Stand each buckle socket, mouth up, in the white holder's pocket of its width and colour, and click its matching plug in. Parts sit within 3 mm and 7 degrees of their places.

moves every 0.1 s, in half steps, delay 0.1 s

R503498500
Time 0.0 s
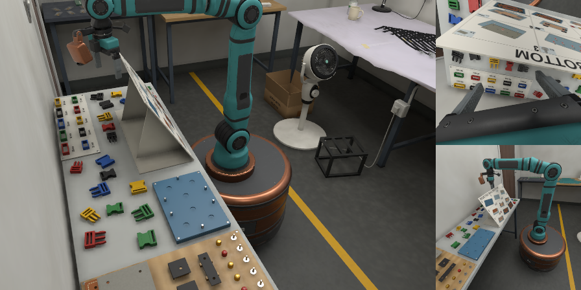C537 R408639534500600500574500433110

R503486500
R503468500
R501438501
R501410501
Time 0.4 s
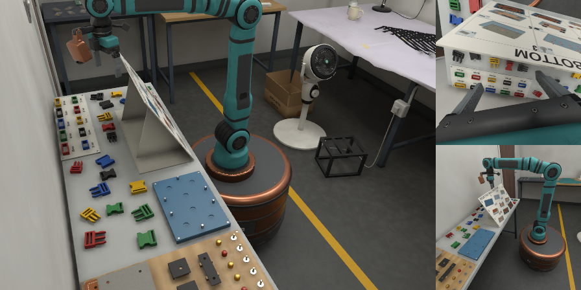C537 R408637534500600500574500433110

R503394503
R504392502
R503408500
R503430500
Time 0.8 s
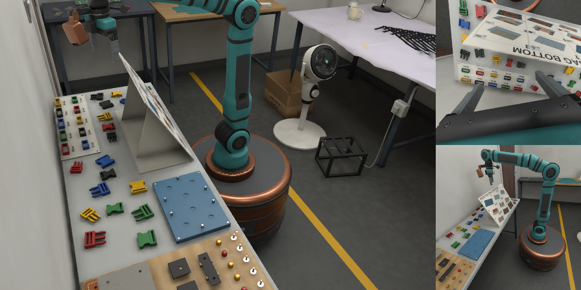C537 R408621534500600500574500433110

R503456500
R504476502
hold
hold
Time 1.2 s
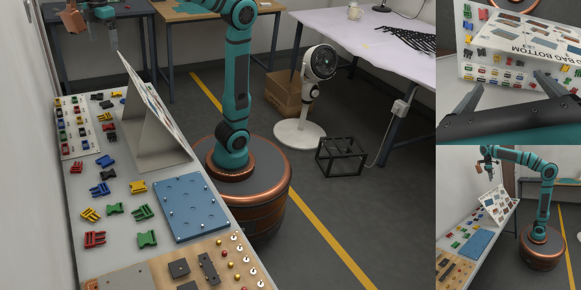C537 R408614534500600500574500433110

hold
hold
hold
R504496502
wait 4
B501502500
B504509500
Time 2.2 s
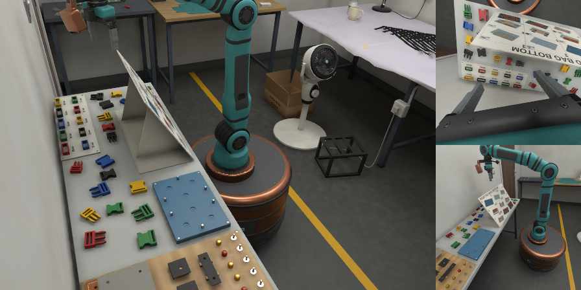C537 R409614534500600500574500433110

B509519500
B513529500
B517537500
B521544500
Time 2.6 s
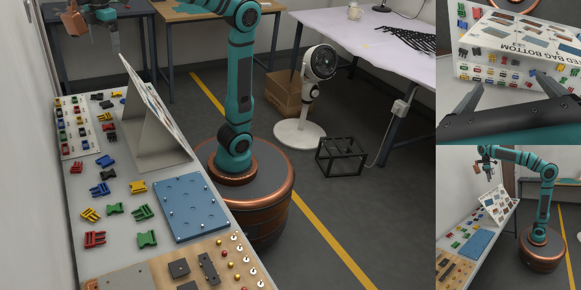C537 R412614525500600500574500433110

B524551500
B526557500
B528561500
B530563500
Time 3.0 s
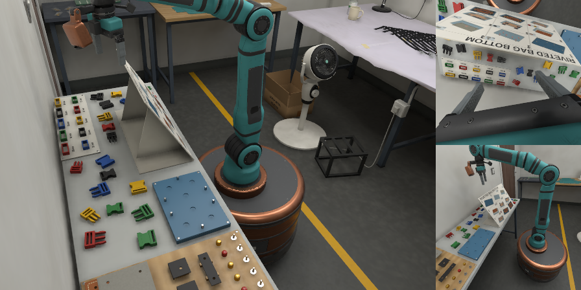C537 R420614506500600500574500433110

B530565500
B530565500
R504496502 B529563500
B528560500
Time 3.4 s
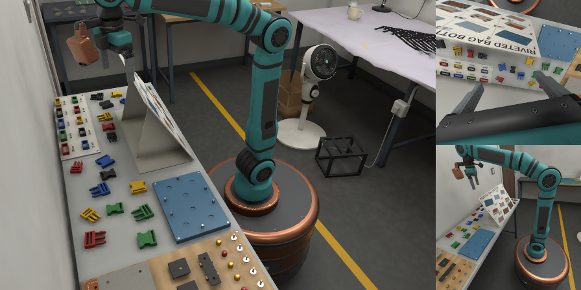C537 R433614476500600500574500433110

B526556500
B523550500
B520543501
B516535501
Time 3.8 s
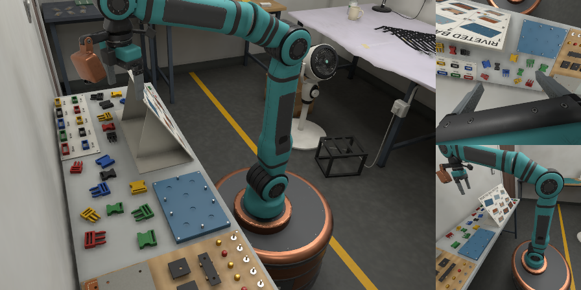C537 R443614453500600500574500433110

B512526500
B508517500
hold
hold
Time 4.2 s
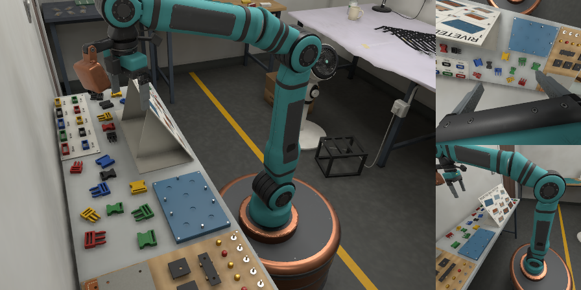C537 R448614443500600500574500433110

hold
hold
hold
hold
hold
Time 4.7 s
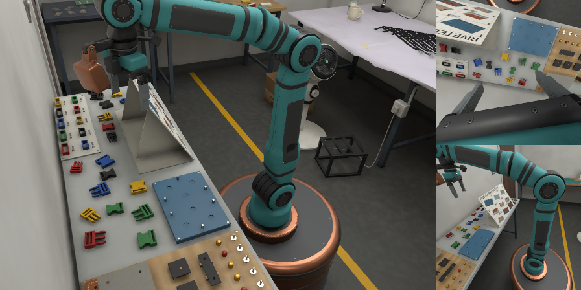C537 R447614443500600500574500433110

R500490514501510504500
R495484532501520510500
R490484562502540517500
R485488589506558524500
R480496613512574530500
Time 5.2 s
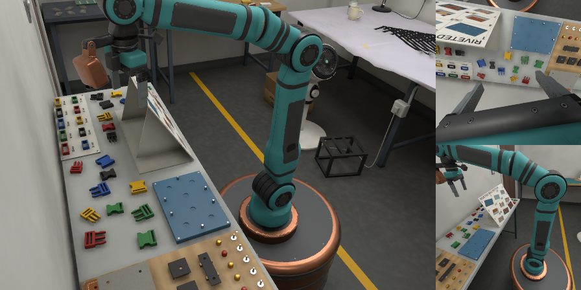C537 R446612447497600501568503427110

R473504627516584532460
R473510635520592533460
R472514639524594532460
R472518639529596531473
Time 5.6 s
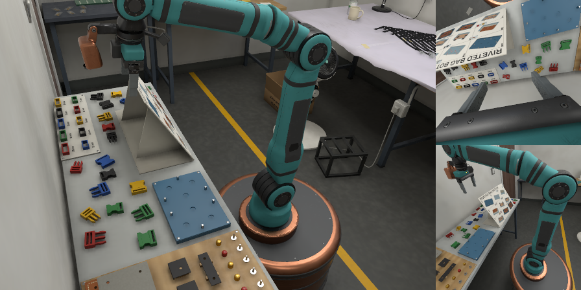C537 R442613465484598512530516406083

R473518641533598526500
R470522641536598521500
R470524641538600517500
R472526636539598513500
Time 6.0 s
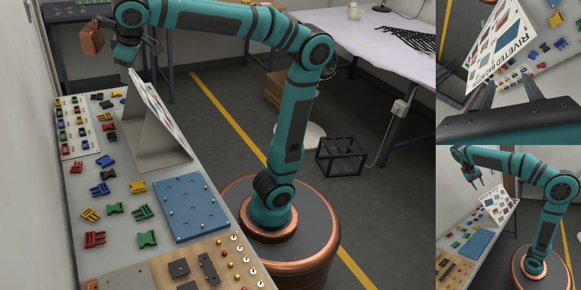C537 R437616487482592536476532408056

R475526631538596508500
R478526617534586504500
R481524600528574501500
R486522576524556499500
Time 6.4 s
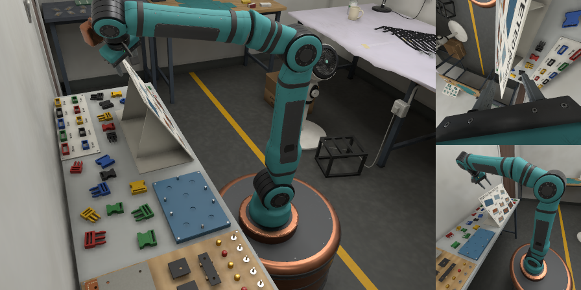C537 R433620507502582557434544440056

R491520555517540498500
R498512532511524498500
hold
R503500506
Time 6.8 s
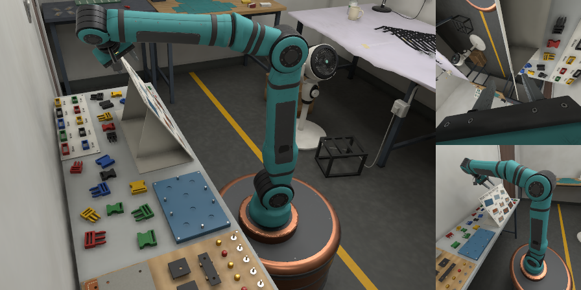C537 R430624517519576562421549464056

hold
R501498501
hold
R504500502
R507512502
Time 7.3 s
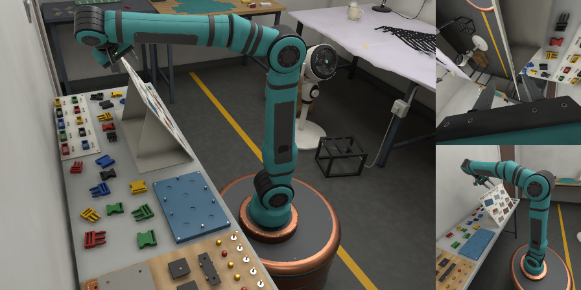C537 R430624518520575563421550466056

R513530505
R518548508
R522560509
R521556508
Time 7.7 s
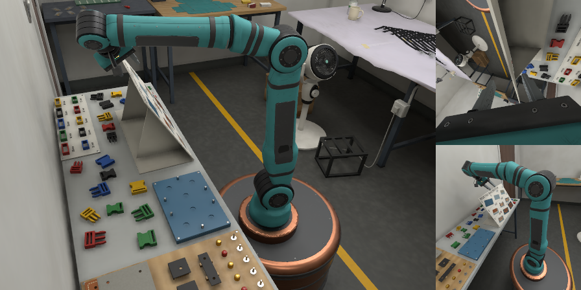C537 R431628519520575563421550466056

R518546505
R511530503
hold
hold
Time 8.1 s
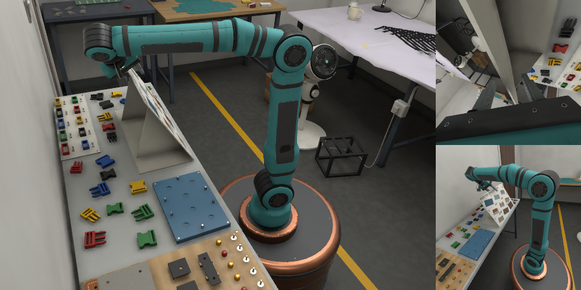C537 R434637520520575563421550466056

hold
R503498500500500503460
R503498500501500501460
R503498500501500501460
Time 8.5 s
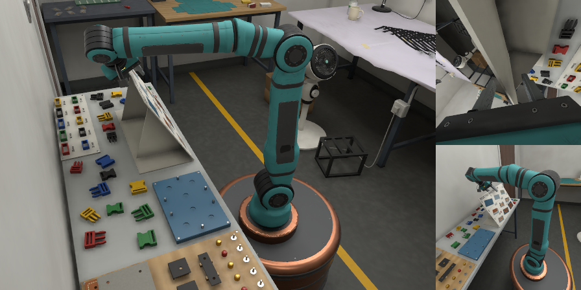C537 R434637520520575563421550466055

R503498500500500500467
hold
hold
hold
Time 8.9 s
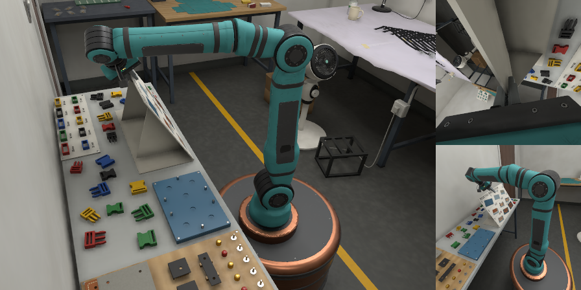C537 R434637520520575563420550466003

hold
R504474502
R508452506
R523432533
R539428568
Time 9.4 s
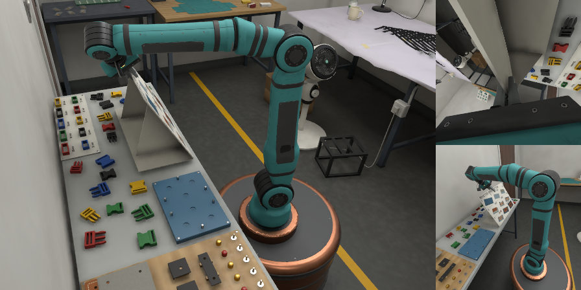C537 R434634520520575563420550466003

R560446608
R574466637
R583486653
R586494658
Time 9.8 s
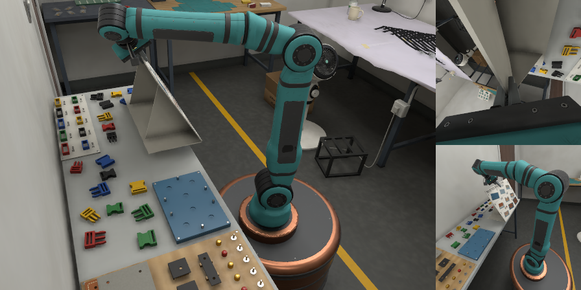C537 R442626537520575563420549466003

R587496660
R588496661
R588496661
R588496661
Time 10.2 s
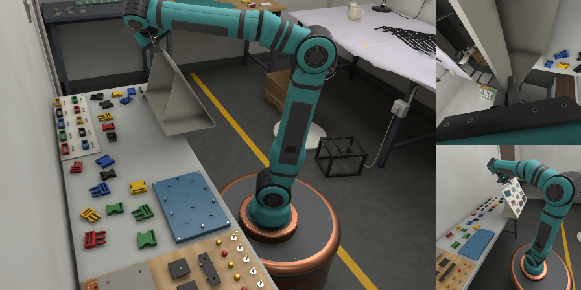C537 R455626562519575563420549466003

R588496661
R587498663
R587496663
R587496663
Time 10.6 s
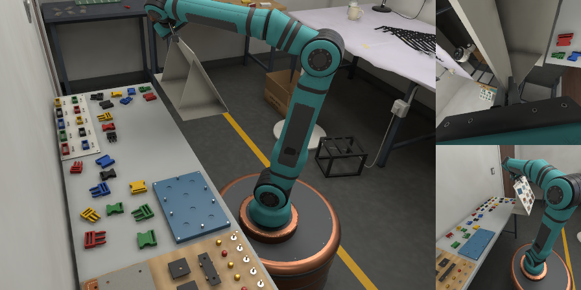C537 R468626588519575563420549465003

R588496661
R588496661
R590496663
R590496663
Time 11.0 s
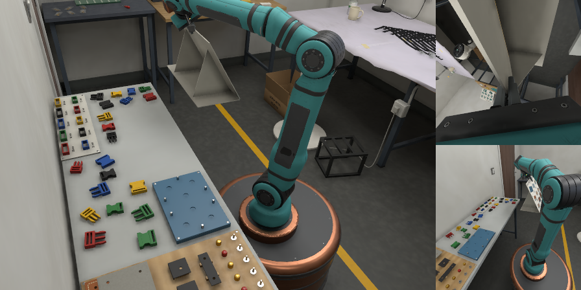C537 R481626613519575563420549465003

R588496664
R587498663
R588498664
R588498664
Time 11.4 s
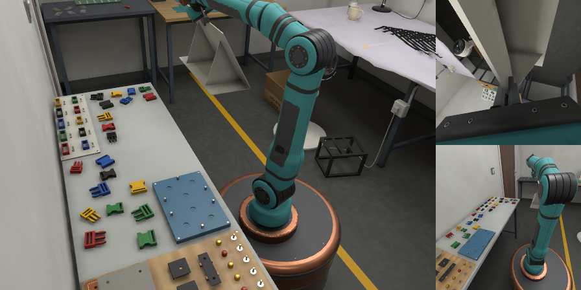C537 R494626639519575563420549465003

R588502664
R586512661
R583536653
R575566641
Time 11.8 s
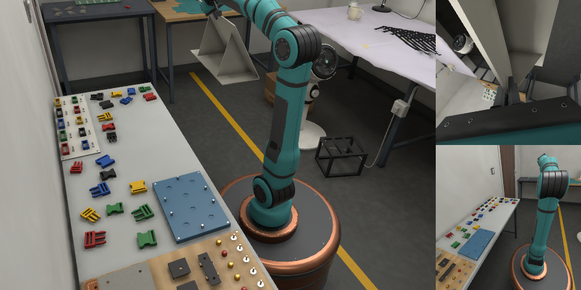C537 R506627664519575563420549465003

R563606614
R547628585
R527606549
R513564523
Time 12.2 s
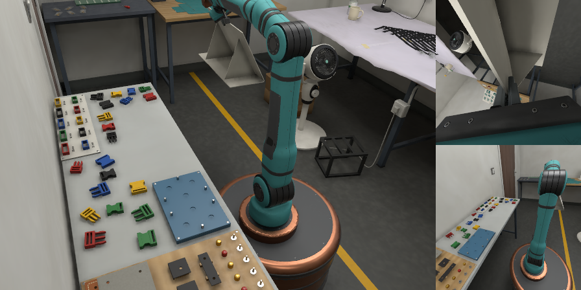C537 R516643682519575563420549466003

hold
hold
hold
hold
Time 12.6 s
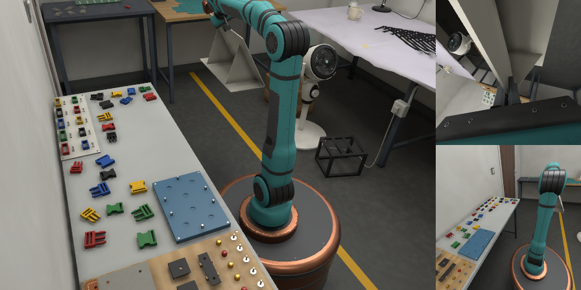C537 R517649684520575563420549466003

hold
R500498497501500499500
R501526499
R501580499
R503630500
R501664499
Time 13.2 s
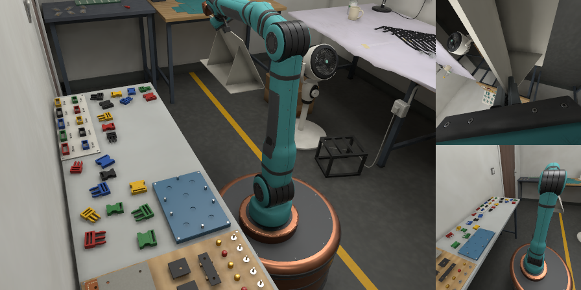C537 R517652684520575563420550466003

R501676499
R500678497
R500678497
R502678496
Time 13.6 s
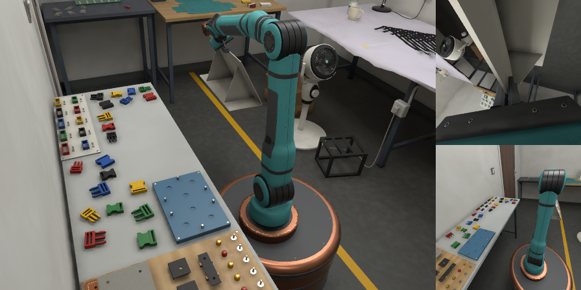C537 R517679685519574564420550466003

R502678496
R502678496
R502678496
R500678497
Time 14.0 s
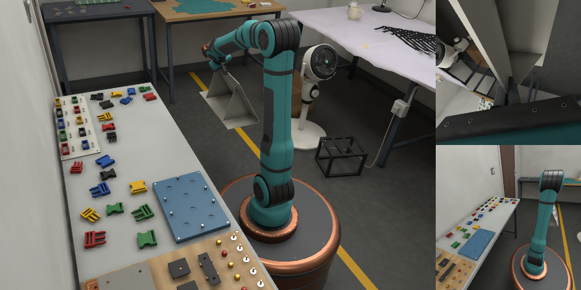C537 R517708685520574564420550466003

R500680497
R499680496
R500680494
R500678494
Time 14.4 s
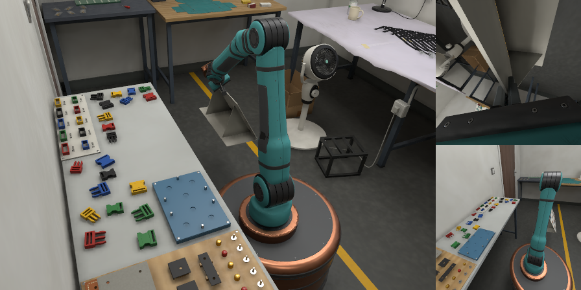C537 R516736685519574564420550466003

R500678497
R500678497
R500680497
R500680494
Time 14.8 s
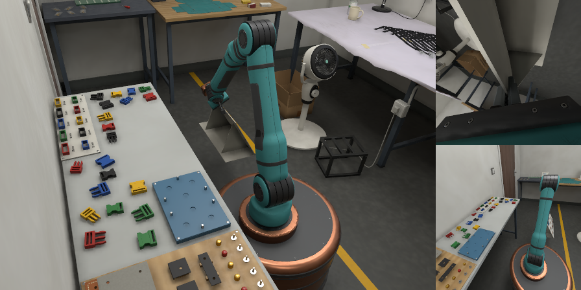C537 R516765685519574564420550466003

R502680496
R500678497
R500678497
R500678497
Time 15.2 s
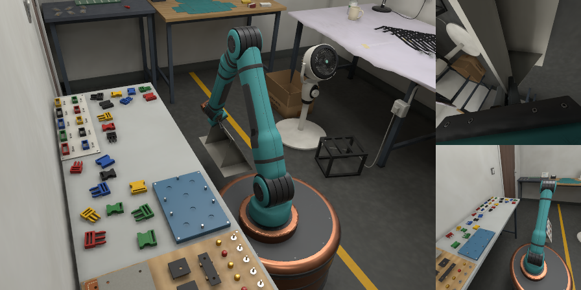C537 R516794685519575564420550466003

R502678496
R502676496
R502664496
R500648497
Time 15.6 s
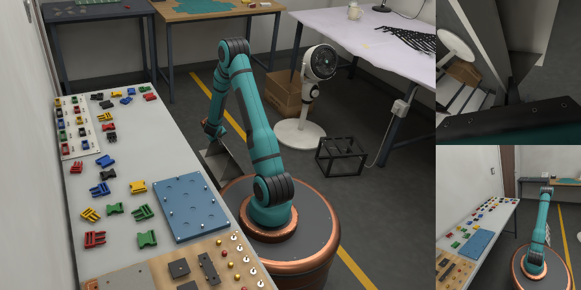C537 R516819685519575564420550466003

R500622497
R500594497
R500566497
R500542497
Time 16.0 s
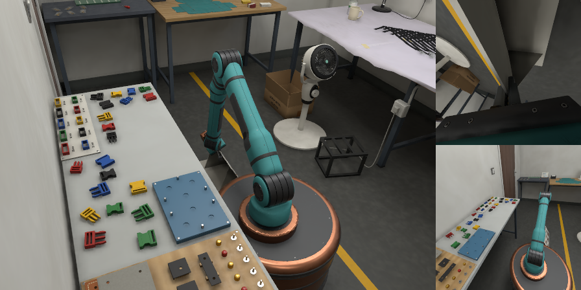C537 R516844684520575563420550466003

R500524497
hold
hold
R500498500
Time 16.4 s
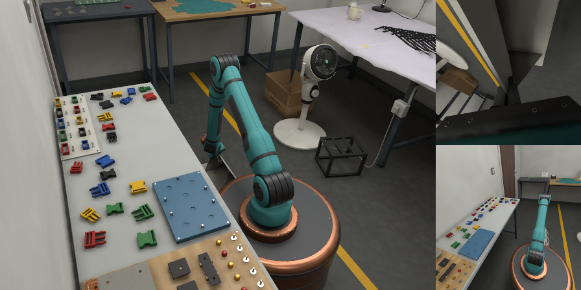C537 R516850684520575563420550466003

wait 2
R500498500500500500540
R500498500500500500540
R500498500500500500540
R501498499500500500528
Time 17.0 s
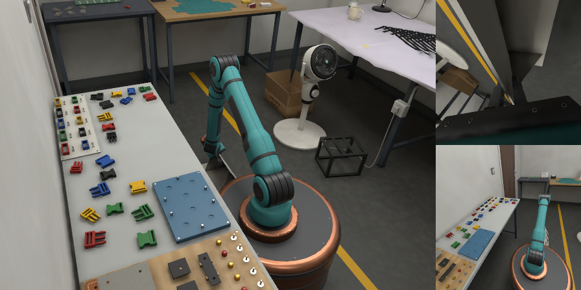C537 R516850684520575563420550466028

hold
hold
R496486498
R490464495
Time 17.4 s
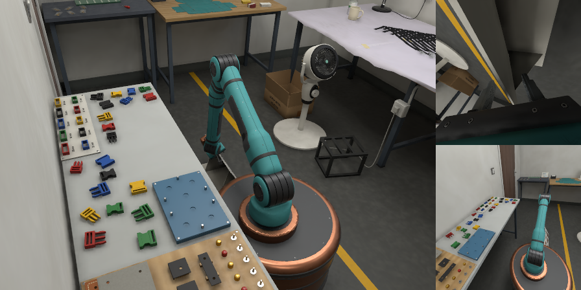C537 R516850684520575563420550466056

R483432494
R478396491
R479364489
R485340492
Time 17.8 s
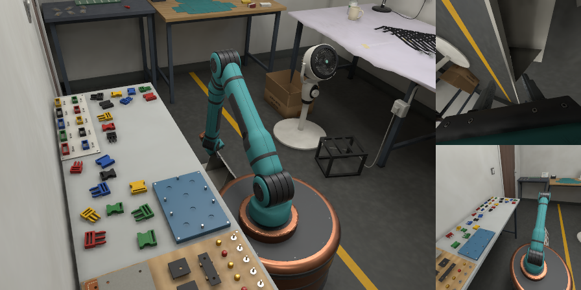C537 R514840683520575563420550466056

R493326496
R499320499
R500318500
R501316499
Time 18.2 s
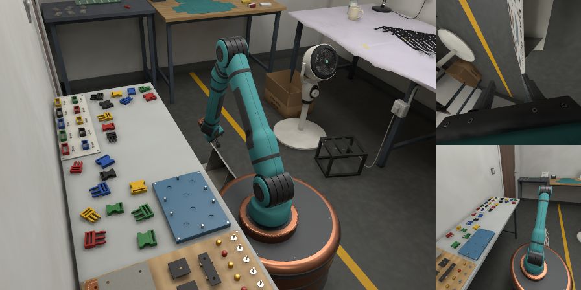C537 R512817683520575563420550466056

R501316499
R500316497
R501316499
R499318499
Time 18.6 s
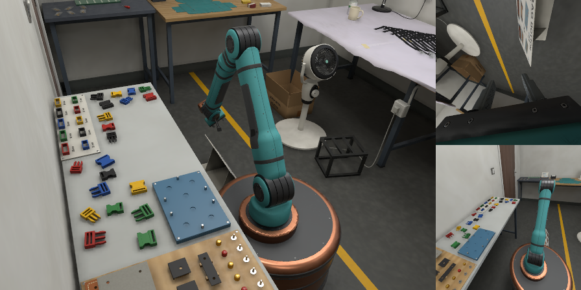C537 R513785683520575563420550466056

R500316500
R501318499
R501316499
R503318497
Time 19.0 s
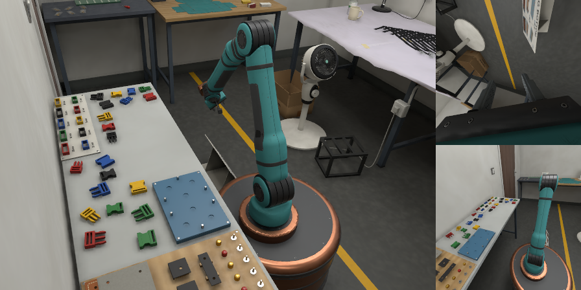C537 R513756683520575563420550466056

R500316497
R500318497
R500316497
R501318499
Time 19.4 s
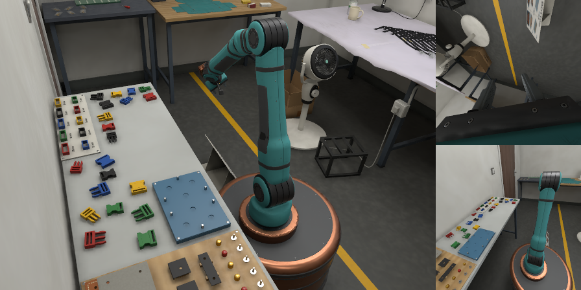C537 R513728683520575563420550466056

R501318499500500500505
R501318499
R488332484496500501500
R467358459487498498500
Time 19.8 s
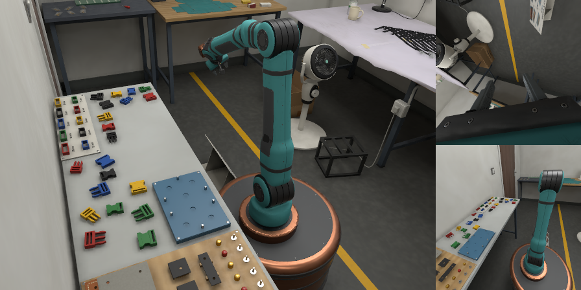C537 R513700683520575563420550466061

R437398427476498498500
R410434401466498496500
R390464381459498495500
R382484372455498496500
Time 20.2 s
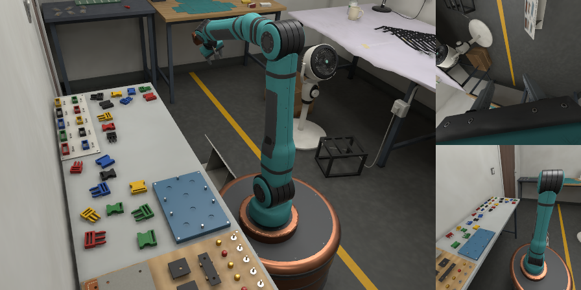C537 R503684672521582553421546459061

R380494366455500496500
R380500366453502497500
R378502365453502497500
R378504365451504497500
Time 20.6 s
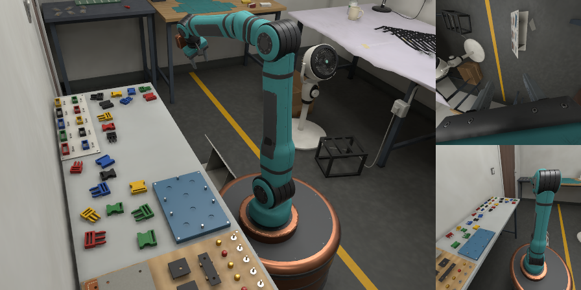C537 R484682651523592533423538449061

R378506365451506497500
R380506366452508499500
R380510366452508499500
R380510366450510500500
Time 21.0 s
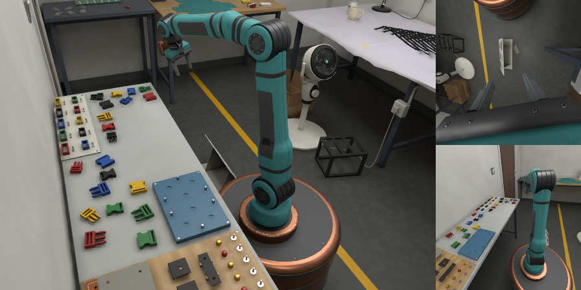C537 R465683630525596508422525443061

R380512366450512500500
R381514368452514499500
R386514373455514499500
R397514385459512500500
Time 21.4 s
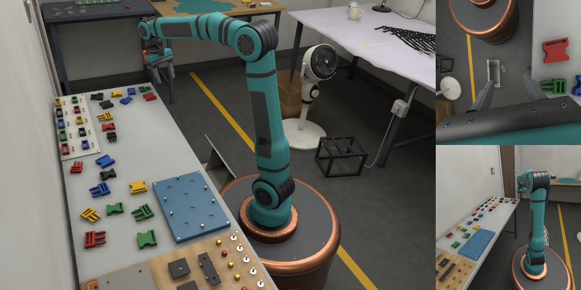C537 R446685609526595482419511443061

R414516403465512500500
R433516423472510499500
R453516448480508499500
R473510471489506500500
